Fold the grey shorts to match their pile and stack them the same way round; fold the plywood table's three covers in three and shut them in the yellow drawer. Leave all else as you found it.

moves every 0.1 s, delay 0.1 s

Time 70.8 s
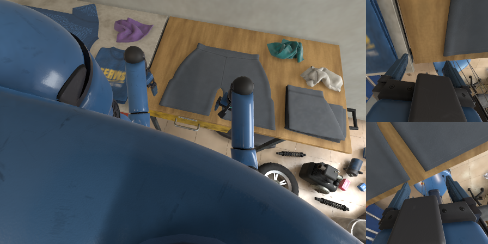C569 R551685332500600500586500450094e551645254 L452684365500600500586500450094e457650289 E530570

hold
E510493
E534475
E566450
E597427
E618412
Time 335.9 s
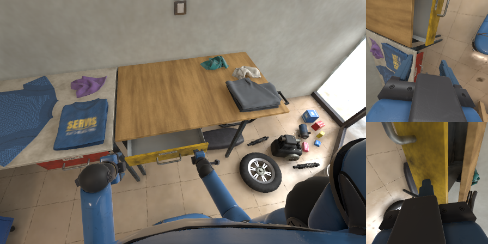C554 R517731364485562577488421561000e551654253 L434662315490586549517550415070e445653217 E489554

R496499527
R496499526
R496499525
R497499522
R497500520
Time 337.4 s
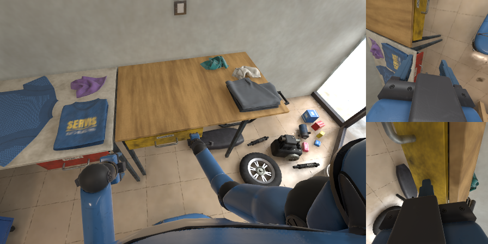C554 R512731391485562577488421561000e541651282 L434662314490586549517550415070e445653217 E489554

R500500505
hold
hold
hold
R500500501
R500500502
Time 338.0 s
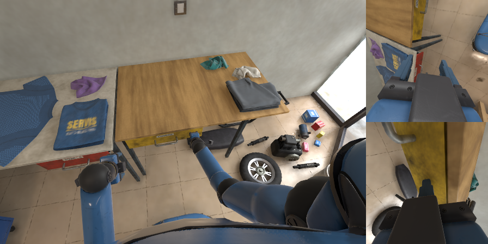C554 R512731393485562577488421560000e540650285 L434662314490586549517550415070e445653217 E489554

R500500503
R500500503
R500500503
hold
hold
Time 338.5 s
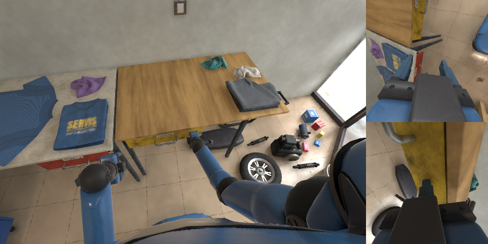C554 R512731394485562577488421561000e540649286 L434662315490586549517550415070e445653218 E489554

hold
R501499499500501500514 L500500502
R502497494500501501510 L500499502500499499500
R504496486499501502500 L501498503500497498500
R506494480499502503515 L501498503501496498497
R506492477499503504500 L501497504501495497500
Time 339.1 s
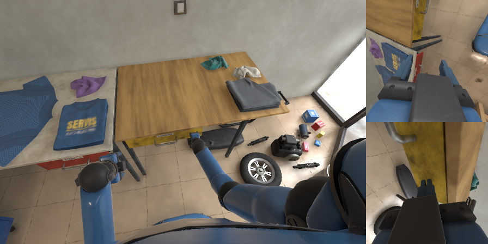C554 R513730390485562577490421561011e542651280 L434662315490587549520550416070e445653218 E489554

R506491476499504504506 L502496506501494496500
R506490479499504504500 L502496508501493496500
R505490483498504505504 L502496509501493496500
R505488487498504505500 L502496510502492495500
R505485489498505505505 L502495511502490494500
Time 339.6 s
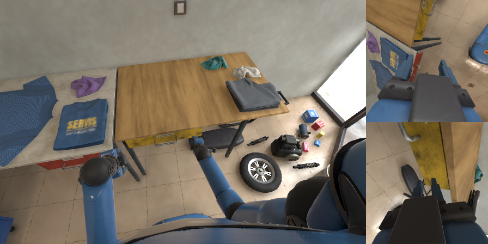C554 R516724378485563576502423564024e547654263 L435660319490586550535550421067e444654224 E489554

R505480489497506506500 L502494511502490493500
R505476489496506507504 L502494511502490493500
R505473490496507508500 L503494512502489493500
R505471491496508508504 L503493513502488493500
R505468492496509508500 L503493514502487493500
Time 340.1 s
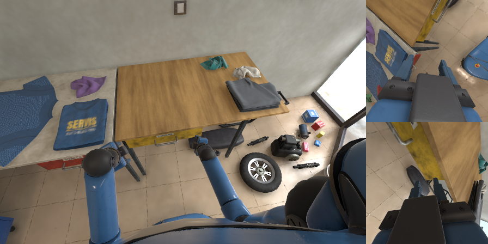C554 R519713373486566574518428567033e549654255 L436657326491585551554547431067e443654231 E489554

R504467492496509509504 L503493515502487492497
R504466493495509509500 L503493514502488492500
R504466494495509509505 L503493514502488492500
R503467495495509509500 L503493514503487492500
R503468496495509509504 L503493515503487492500
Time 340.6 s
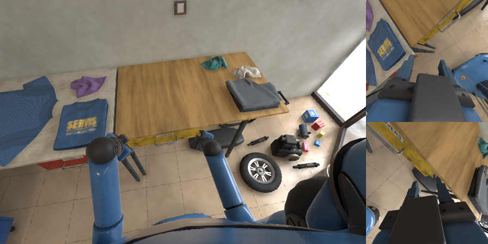C554 R521694368487570570542440568046e551654250 L438653333491585552576540449064e443654241 E489554

R502469498496509508500 L503492515502487491500
R501472499496509508500 L503492515502487491500
R500473501496510508500 L503493514502487492500
R501474502496510508500 L503493513502487493500
R501474502496511509500 L503493514502488493500
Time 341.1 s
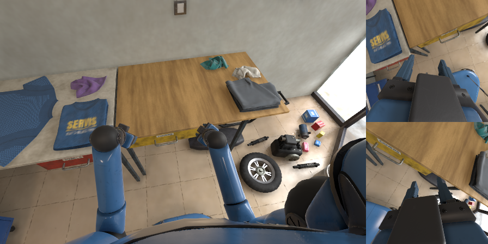C554 R522678367487574566562454563050e550654253 L439649342491584554592528472064e443653250 E489554

R501473502496512509504 L503494513503489492500
R501472503495512509500 L503494512503489493500
R501472504495513510505 L502494512502489493497
R501473505495513510500 L502494512501490493500
R501474505495512509500 L503494511501490494500
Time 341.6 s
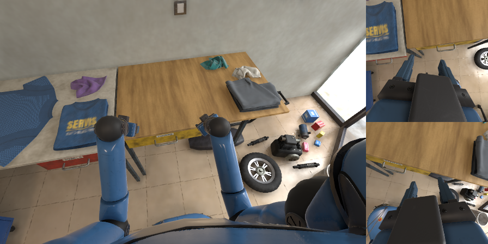C554 R523662368489577563582472549055e547654263 L441646349490583555599515495064e444652258 E489554

R501475505495512509500 L503495510502491495500
R501476504496512509500 L502495509502492495500
R501478504496511508500 L501496507501493496500
R501481504496510506504 L501496506501494496500
R501484503497508505500 L501497506501495497500
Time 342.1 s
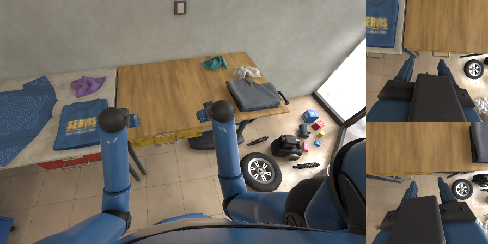C554 R523649371489580558595491530055e544652276 L442644354489582556599505512061e445650264 E489554

R500486503498506505505 L501498505501496498500
R500490502499505504500 L501498503501498498500
R500494501499503502500 L500498501501499499500
L500499500
R500499500
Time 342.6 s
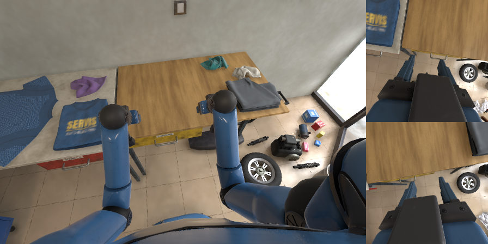C554 R523642372489582556598500519060e543650283 L442642357489582556598500519061e445649266 E489554

hold
hold
B501500500
B503499499
B506497498
B509496497
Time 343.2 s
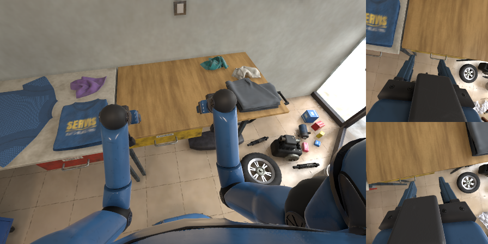C554 R524642372489582556598500519060e543650284 L443642357489582557598500519061e445649266 E489554

B512495497
B515493496
B518492495
B520491493
B522490493
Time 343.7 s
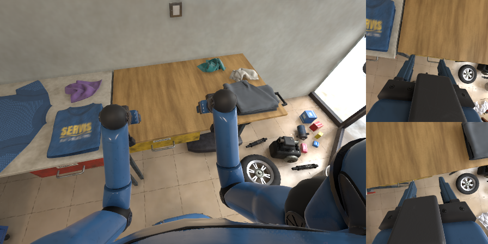C554 R524642372489582556598500519060e542650283 L442642357489582557598500519061e445649265 E489554

B525489493
B528488492
B530487491
B531486490
B533485490
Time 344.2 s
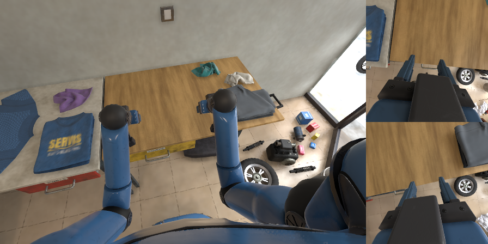C554 R524642372489582556598500519060e543650284 L443642357489582556598500519061e445649266 E489554

B534484490
B535484489
B536484489
B538484489
B538483488
